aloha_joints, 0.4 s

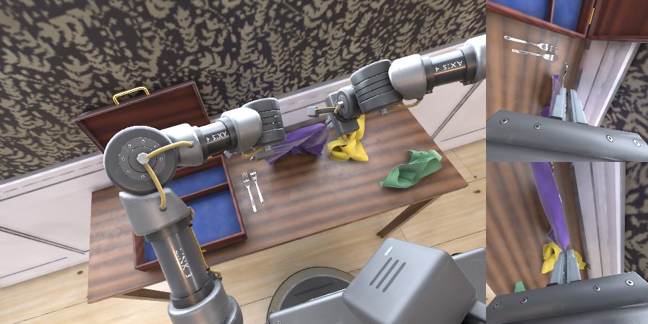R joints 128 19 -117 112 -65 4 91, 561 -147 217, 41 0 -91, 91 -1 41, 3. L joints 127 10 -115 106 -65 6 95, 564 81 217, 42 0 -91, 91 -1 42, 7. Torso joints 609. Base. Camera 128 145 883, 51 -1 -86, -26 -95 -15
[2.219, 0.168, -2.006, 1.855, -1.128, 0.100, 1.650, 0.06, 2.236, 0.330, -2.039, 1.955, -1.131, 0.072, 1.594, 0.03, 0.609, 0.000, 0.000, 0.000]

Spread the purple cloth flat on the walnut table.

[2.166, 0.163, -2.015, 2.013, -1.103, 0.053, 1.797, 0.05, 2.174, 0.331, -2.038, 2.112, -1.125, 0.023, 1.736, 0.05, 0.608, 0.000, 0.000, 0.000]
